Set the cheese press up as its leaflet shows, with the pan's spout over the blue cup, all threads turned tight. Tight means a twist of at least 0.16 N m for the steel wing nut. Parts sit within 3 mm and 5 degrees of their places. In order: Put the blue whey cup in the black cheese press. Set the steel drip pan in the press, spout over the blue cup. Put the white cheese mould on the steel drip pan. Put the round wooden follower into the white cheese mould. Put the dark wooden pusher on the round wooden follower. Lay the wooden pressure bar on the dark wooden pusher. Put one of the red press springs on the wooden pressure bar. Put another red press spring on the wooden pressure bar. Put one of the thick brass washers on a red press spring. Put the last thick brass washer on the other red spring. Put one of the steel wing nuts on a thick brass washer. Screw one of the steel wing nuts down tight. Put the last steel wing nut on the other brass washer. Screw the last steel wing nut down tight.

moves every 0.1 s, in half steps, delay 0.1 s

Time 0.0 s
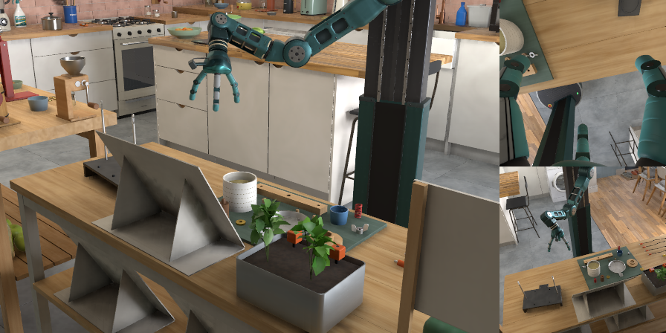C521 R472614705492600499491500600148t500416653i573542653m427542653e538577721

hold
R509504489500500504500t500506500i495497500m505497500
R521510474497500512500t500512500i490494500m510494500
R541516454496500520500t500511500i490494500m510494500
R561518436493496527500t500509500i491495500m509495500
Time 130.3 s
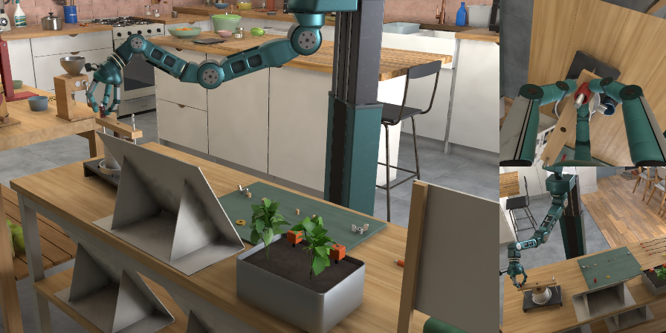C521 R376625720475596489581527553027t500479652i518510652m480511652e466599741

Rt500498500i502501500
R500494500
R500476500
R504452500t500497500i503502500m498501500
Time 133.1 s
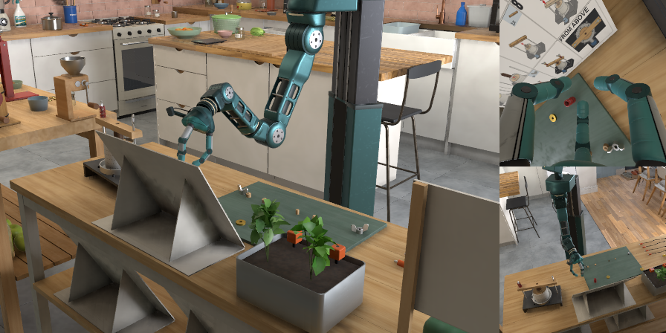C521 R457648648471586458533550580037t500473652i523513652m477513652e520647722

R562546434498482500500
R557540442498484500500
R545530457498488500500
R531520473498492500500
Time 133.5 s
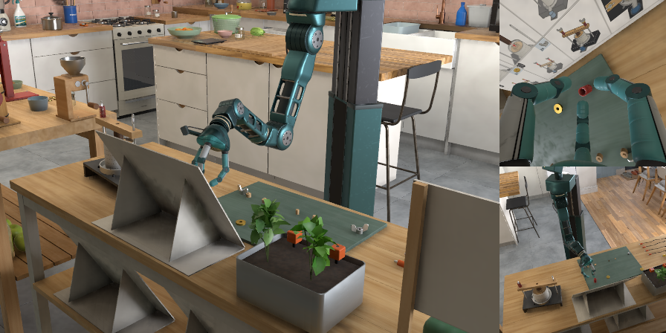C521 R470657634476585454522551583037t500473652i523513652m477513652e525648721

R513510487
R504504498498498500500
hold
hold
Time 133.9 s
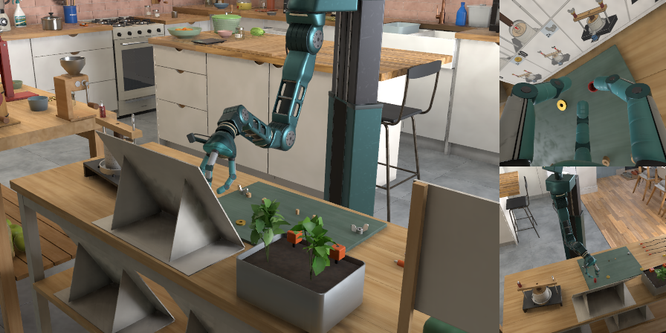C521 R473659632477585452520552583037t500473652i523513652m477513652e526648721

R498498500
hold
R498512500
R498532500
R498548502
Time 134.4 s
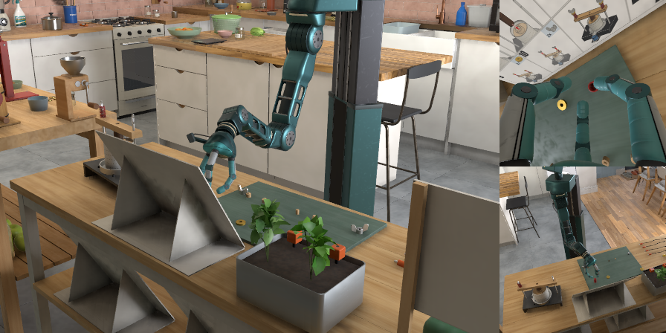C521 R472660632477585452520552583037t500473652i523513652m477513652e526649722

R500552502
R500548500
R500536500
R500522500
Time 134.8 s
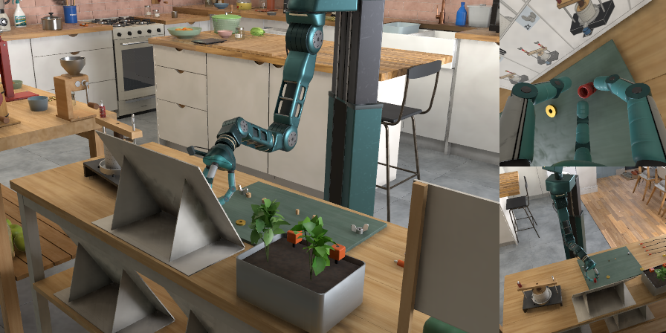C521 R472670632477585452520552583037t500473652i523513652m477513652e528650724

hold
R500502500
hold
Rt500501500i499500500
Rt500505500i496498500m504498500
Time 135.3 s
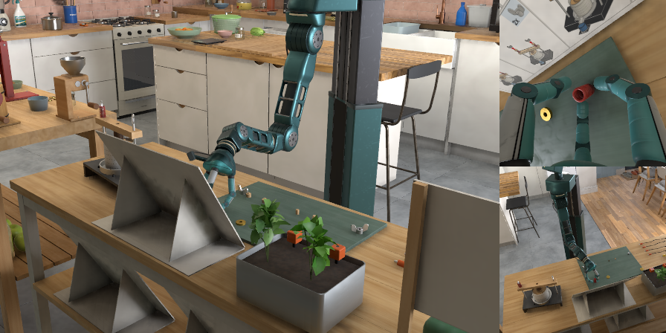C521 R472672632477585452520552583037t500473652i523513652m477513652e528650724

hold
Rt500505500i496498500
Rt500505500i496498500m504498500
Rt500505500i496498500m504498500
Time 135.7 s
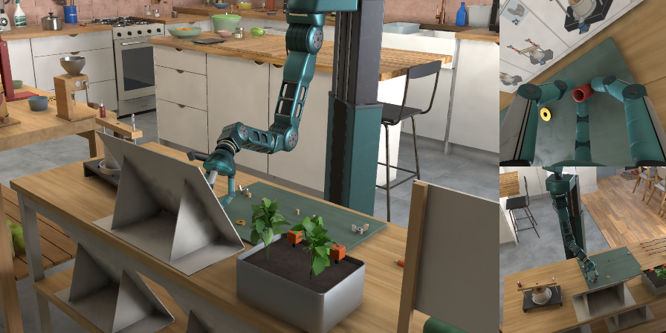C521 R472672632477585452520552583026t500480652i519511652m481511652e528650724

Rt500505500i496498500m504498500
Rt500505500i496498500m504498500
Rt500501500i498499500m500500501
Rt500503499i496498498m504498498
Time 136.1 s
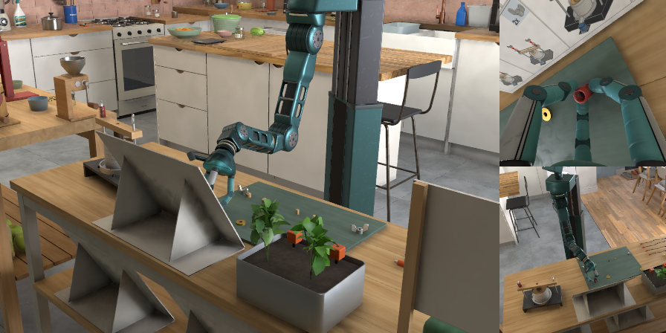C521 R472672632477585452520552583020t500484653i516509653m483510653e528650724

Rt500506497i492495495m509495495
R500500500t500508495i489494493m512493493
Rt500507496i489494494
Rt500505497
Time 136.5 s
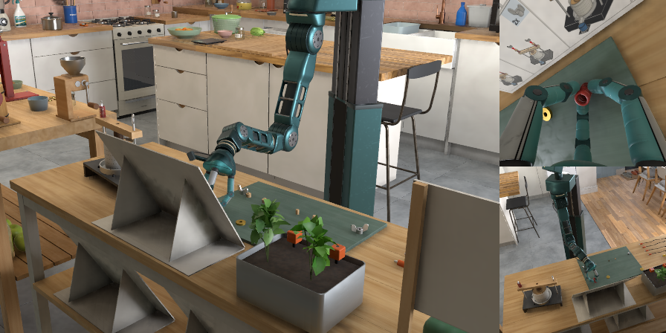C521 R472672632477585452520552583016t500487651i515509651m484509652e528650724

Rt500504498i490495495
hold
hold
R498478502
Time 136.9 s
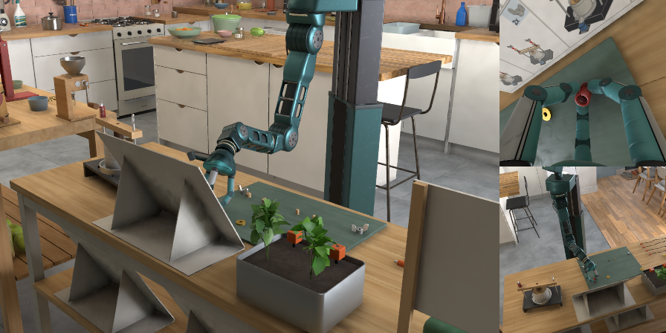C521 R472672632477585452520552583016t500486651i515509651m484509652e528650724

R489454505502502498500
R470432513502506498500
R451420521502508498500i490495495m511494494
R436418529500512500500i490496495m512494494
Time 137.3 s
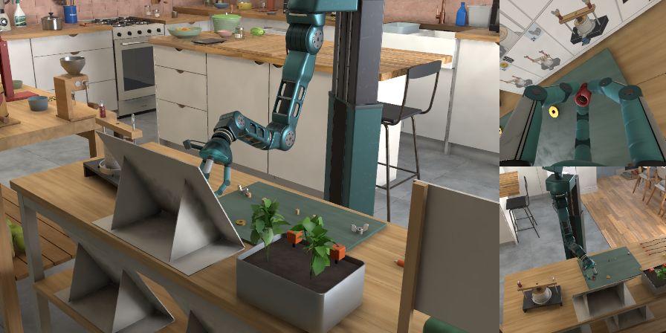C521 R467660635477586454523551583016t500486651i515509651m484509652e523648721

R428420534498514502500i489496495m512495494
R428424536495512506500i489496495m511495494
R429422538495512508500i489496495m512495494
R431422541495512506500i489496495m512495494
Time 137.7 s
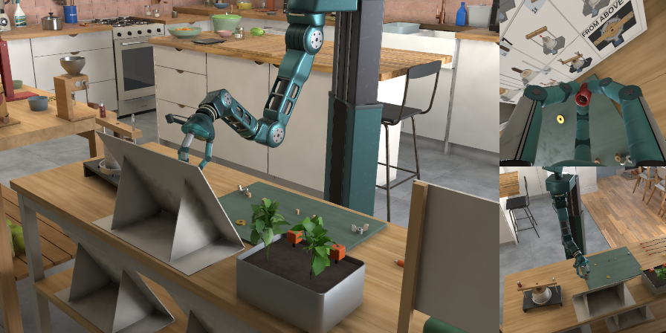C521 R451643642470583454529554579016t500486651i515509651m484509652e514643719

R429422542498514504500i489496495m512495494
R431422543504514498500i489496495m512495494
R431422545509512493500i489496495m512495494
R430424547516512486500t500504499i489496495m512495494
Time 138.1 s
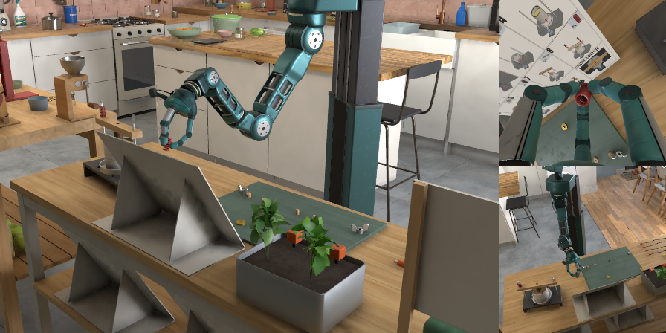C521 R437627651467584458537553577016t500486651i515509651m484509652e500634716

R428426550521514478500i489497495m512495494
R428430554521514474500i489497495m512495494
R429436560519516474500i489497495m512495494
R430450567517516478500i489497495m512495494
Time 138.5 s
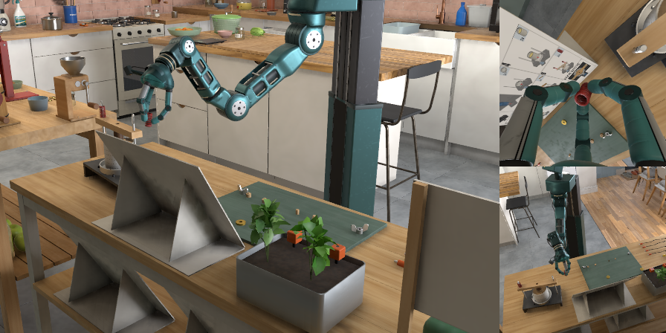C521 R422613663479594474552534578016t500486651i515509651m485509652e482614713

R434464567512516483500i489497495m513495494
R450484555507512491500i489497495m513495494
R466498538504510496500i489497495m513495494
R484504520i489497495m513495494
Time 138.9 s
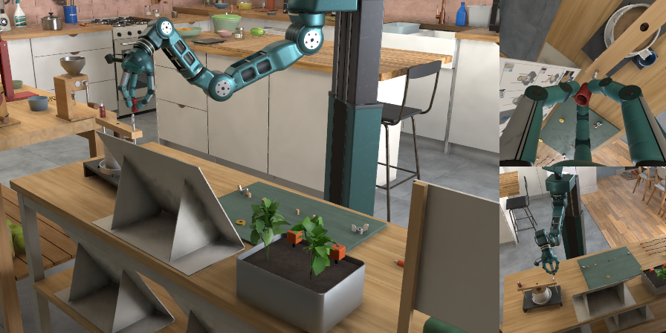C521 R411609675486597481562524575016t500486651i515509651m485509652e474603717

Ri489497495m513495494
Rt500504498i489497495m513495494
R500500498i489497495m513495494
Ri489497495m513495494
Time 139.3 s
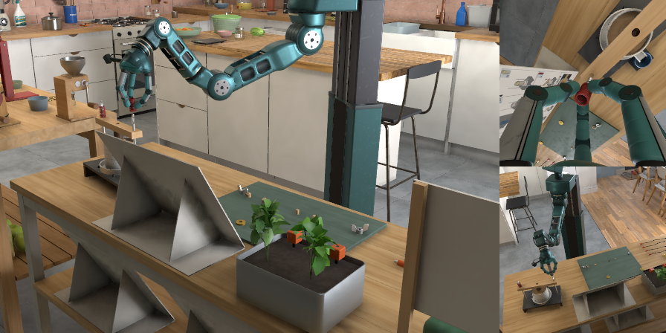C521 R411609676485597482563524574016t500486651i515509651m485509652e473603718

R500506500498500502500i488497495m513495494
R500512500495500506500i488497495m513496493
R500518502i488497495m513496493
R502518500t500503498i488497495m513496493
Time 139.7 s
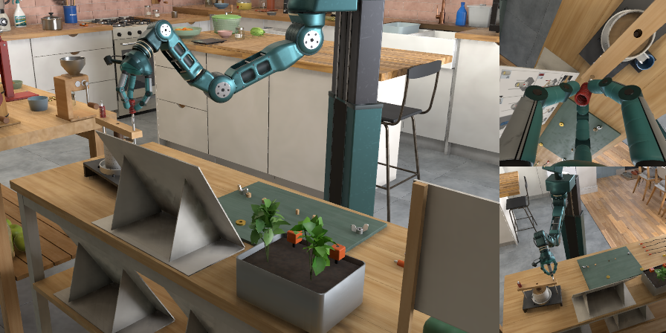C521 R410611676483596480562527574016t500486651i515509651m485509651e475607719

R500522500i488497495m512496494
R500528500i488497495m512496494
R500534500i488498495m512496494
R500536500i488498495m513496494
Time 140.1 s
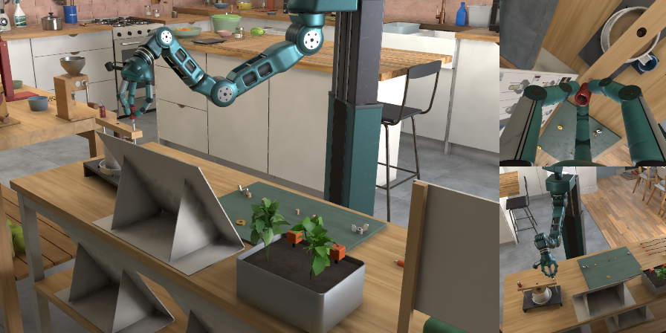C521 R410617676483596480562526574016t500486651i515509651m485509651e476610719

R500536500t500503499i488498495m513496494
R500534500i488498495m513496494
R500526500i488498495m513496494
R502518500i488498495m513496494
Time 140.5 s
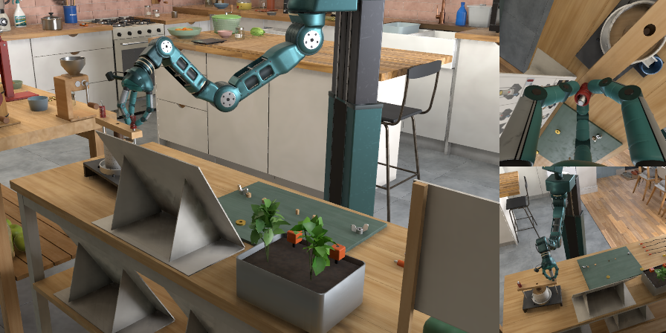C521 R410624676483596480562526574016t500486651i515509651m485509651e479614720

R500510500i488498495m513496494
R500504500i488498495m513496494
Ri488498495m513496494
Ri488498495m513496494
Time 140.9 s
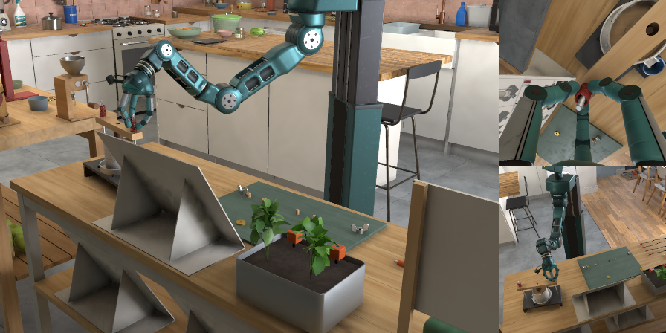C521 R410625676483596480562527574016t500486651i515509651m485509651e479615720

Rt500502499i491498496m510497496
Rt500501500i497499499m503499499
Rt500499500i501500500m499500500
Rt500498500i501501500
Rt500498500i502501500m499501500
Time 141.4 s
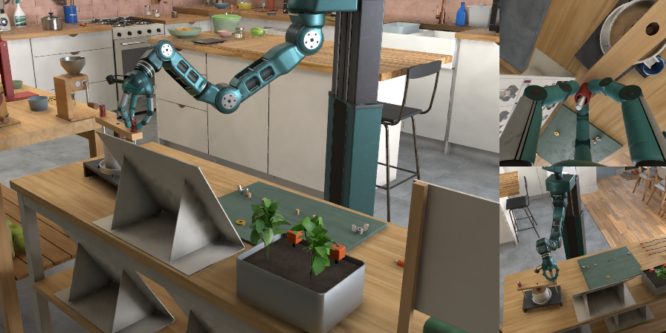C521 R410625676483596480562527574019t500485651i516509652m483510652e479615720

Rt500497500i502501500m498501500
Rt500496500i504502500m496502500
Rt500496500i503502500
Rt500495500m498501500
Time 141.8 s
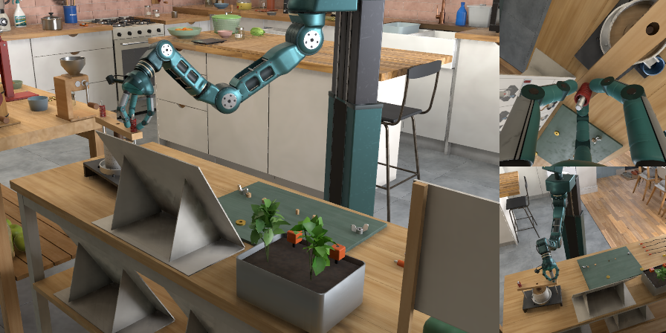C521 R410625676483596480562527574025t500481651i519511652m481511652e479615720

Rt500496501
R500498500t500497501i501501501
R500488500
R500478500
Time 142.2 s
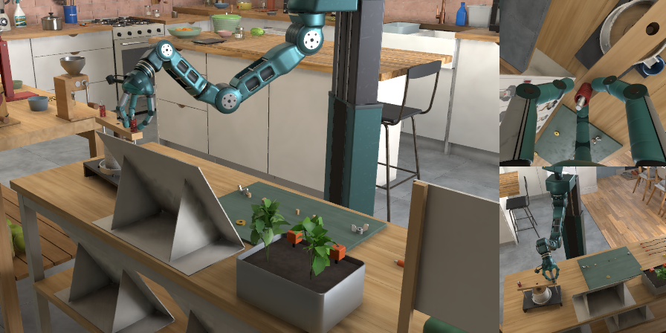C521 R410625676483596480562526574030t500477652i520512652m480512652e479615720

R500474500t500499500m499500501
R500480500
R500488500
hold
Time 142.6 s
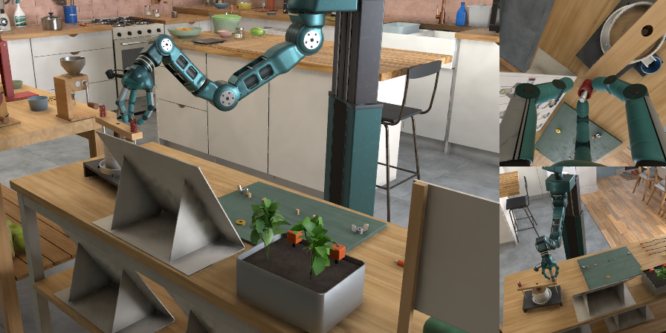C521 R410620676483596480562527574032t500476652i521512653m479512653e477612720

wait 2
Rt500497501i503502501m498501501
Rt500483505i515509504m485508504
Rt500461505i533519504m467519504
Rt500451501i544525500m455526500
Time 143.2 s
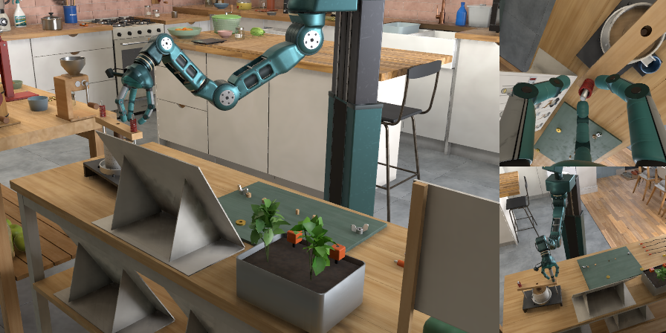C521 R410620676483596480562527574064t500459657i534520657m466520657e477612720

Rt500458496i539522496m461522496
Rt500475495
Rt500489496
hold
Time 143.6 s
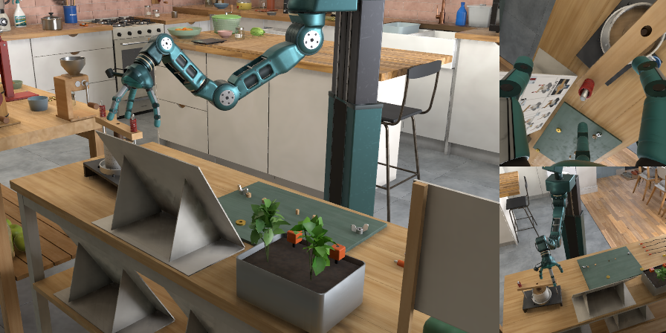C521 R410620676483596480562527574148t500416653i572542653m428541653e477612720

hold
hold
hold
R506478501500498500500t500509501i495497500m504497500
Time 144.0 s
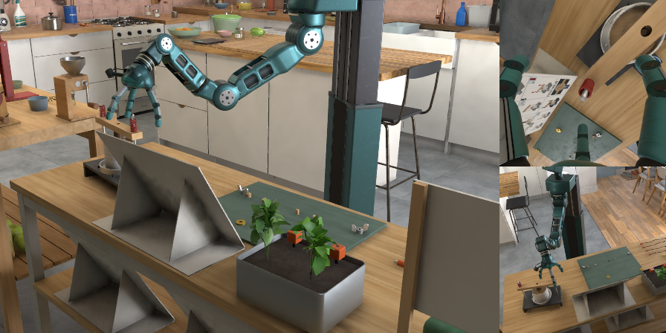C521 R410620676483596480562527574148t500415652i573542653m427542653e477612720

R516458498500496502500t500514501i491495500m509495500
R543448491497490510500t500512500i490494499m509495499
R573452480496484516500t500508499i491495499m508495499
R590470466494478519500t500505499i491495499m509495499
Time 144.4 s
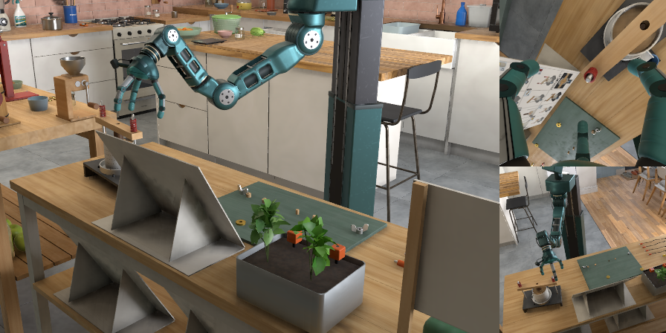C521 R419610674478595477555532577126t500429653i562536652m438536653e479613718

R595492456491476523500t500504500i489494500m510494500
R592512450489474525500t500505500i489494500m511494500
R588524447487474523500t500506500i489493500m511494500
R585534443490474521500t500508500i489494500m510494500
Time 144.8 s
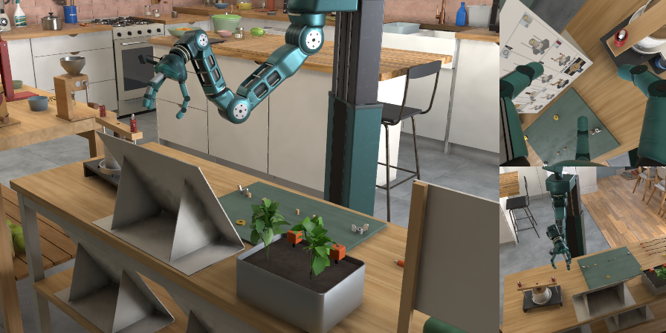C521 R437611664467587465534546582103t500436652i549529652m450529652e491626715

R583540441492474517500t500508500i489494500m511494500
R581548439499472512500t500508500i489494496m511494498
R577552440506472505500t500509500i490494492m510494494
R573556440512474497500t500509500i490494487m510494489
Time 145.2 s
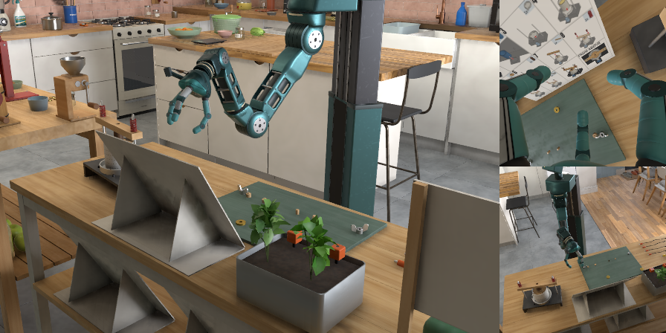C521 R455620651466584457513549586076t500446652i536521649m463522650e504636713

R567558439517476490500t500510500i490494488m511494486
R563560441524476487500t500512494i491495492m510494490
R559560444528478485500t500512489i497498496m503498494
R554558448528480485500t500511486i498499499m502499498
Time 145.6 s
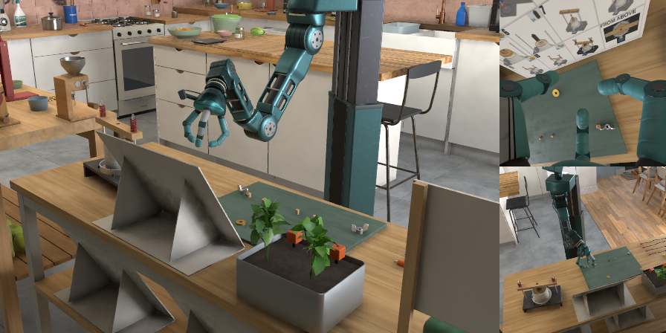C521 R468633639480592467501534594049t500460647i525515637m474515637e509635707

R554560448528480485500t500511489i498499499m502499499
R554564448528480485500t500507498
R554570446528480487500t500500505i494497498m506497498
R554574446525480489500t500496502i499500500m501499500
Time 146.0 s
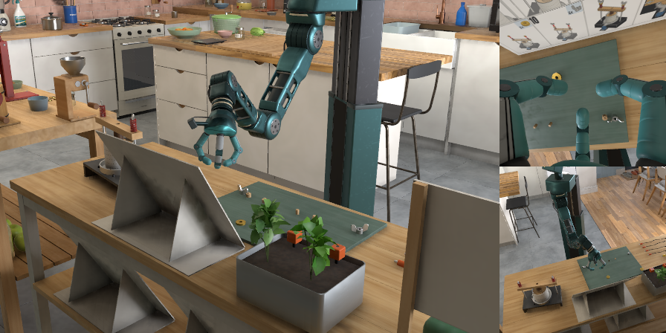C521 R480647628494599485489514598040t500470640i523513636m476514636e512631698

R554578446523480491500t500501496
R550578449517482494500t500504494
R545574455510486497500
R536558466504490498500t500503499
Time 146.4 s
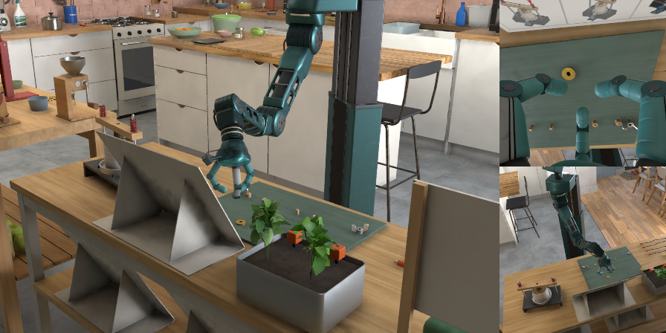C521 R491664618500600499477500597038t500471636i523513636m477513636e516626691

R525540477502492498500
R509520489
hold
hold
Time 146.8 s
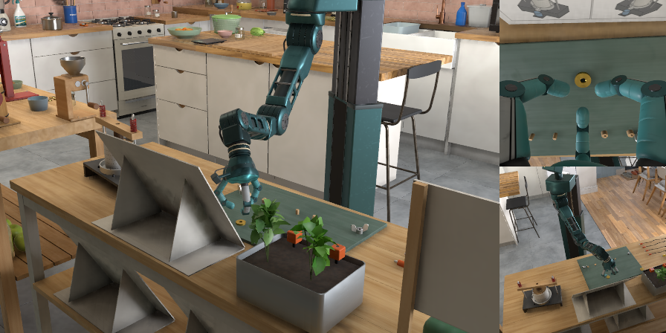C521 R494669614501600501474499596037t500473636i523513636m477513636e517625689

R500500500
R500504500
R500518500
R500534500
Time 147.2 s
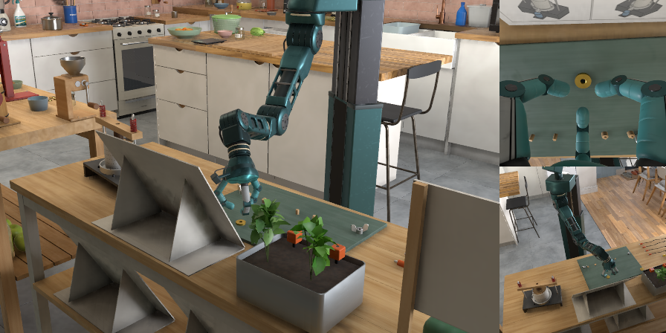C521 R494670614500600500474500596037t500473636i523513636m477513636e518625689

R500542502
R500542502498500502500
R498534500
R500524500
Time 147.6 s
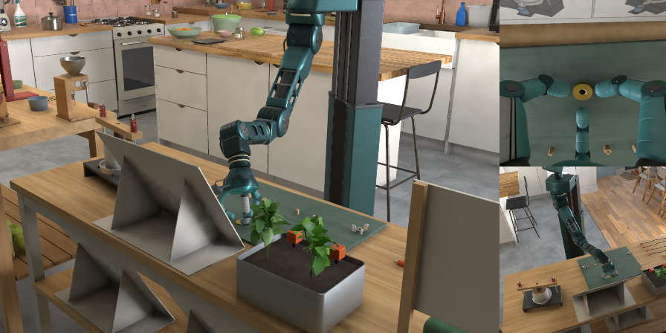C521 R494679615500600500474500596037t500473636i523513636m477513636e518627691

R500510500500500500500
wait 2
Rt500502501i498499501m502499501
Rt500504500i496498500m504498500
Rt500504500
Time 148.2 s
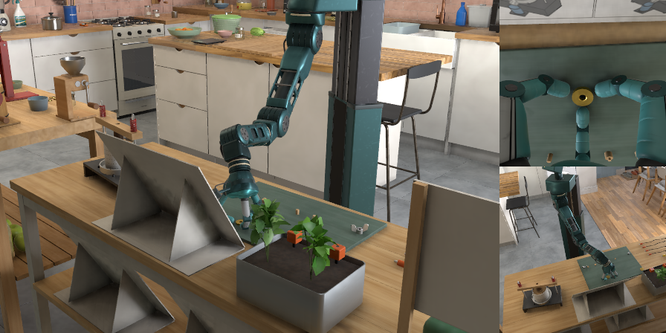C521 R494680614500600500474500596036t500474636i523513636m477513636e518627691

Rt500504500i496498500m504498500
Rt500503500i496498500m504498500
Rt500503500i496498500
R500502500t500503500i496498500m504498500
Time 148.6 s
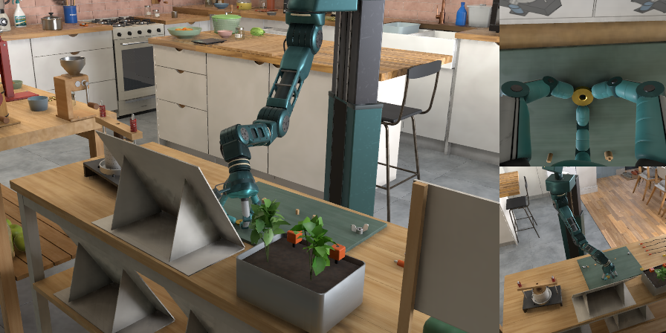C521 R494680615500600500474500596025t500478636i518510636m482510636e518627691

Rt500499500i499500500m501500500
Rt500501499i497498498m503498498
Rt500503497i494497496m506497496
Rt500504497i494496496m506496496
hold
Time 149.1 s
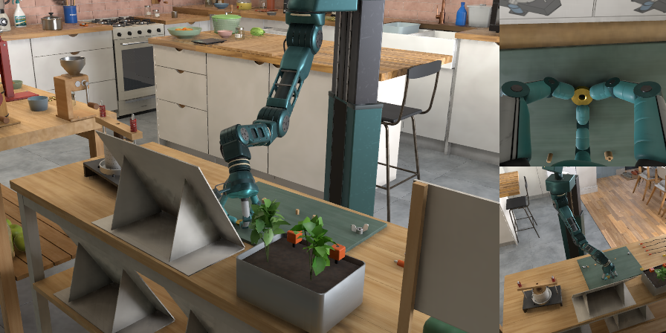C521 R494680615500600500474500596023t500479635i517510636m483510635e518627691

R500498500
R498480500t500503499
R496456502498502500500
R481428506494504503500
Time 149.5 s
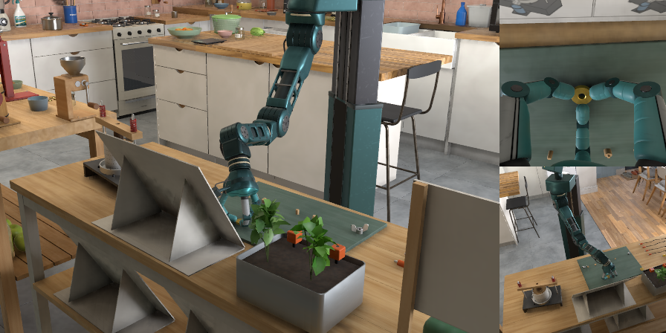C521 R494676615500600499474501597023t500479636i516509635m484509635e518627691

R468412515487508505500
R457406523481510508500
R453408529475512511500
R452414531470514515500
